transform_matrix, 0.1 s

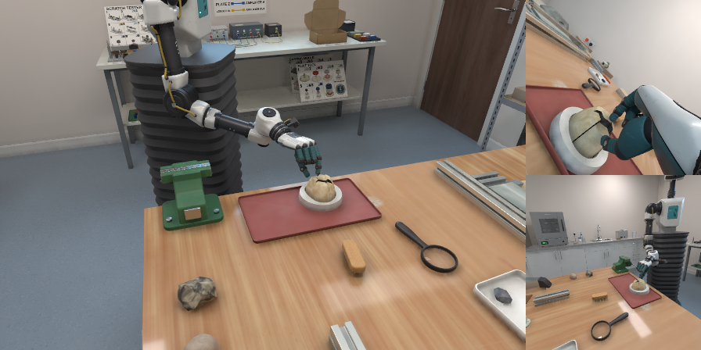R 506 -331 86, 39 -43 -81, 74 -37 55, 14, tips 15 26 125, 15 67 126, 7 43 72, -10 39 63, -21 39 58. Base. Camera 587 -1258 660, -21 82 -54, 97 23 -2
matrix: 0.543 0.744 0.389 0.506 0.822 -0.374 -0.431 -0.331 -0.175 0.554 -0.814 0.086; gripper: 0.014; thumb: 0.015 0.026 0.125; index: 0.015 0.067 0.126; middle: 0.007 0.043 0.072; ring: -0.010 0.039 0.063; little: -0.021 0.039 0.058
base: 0.000 0.000 0.000

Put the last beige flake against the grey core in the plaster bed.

matrix: 0.550 0.693 0.465 0.508 0.821 -0.348 -0.452 -0.331 -0.151 0.631 -0.761 0.092; middle: 0.006 0.044 0.074; ring: -0.009 0.039 0.064; little: -0.021 0.039 0.060
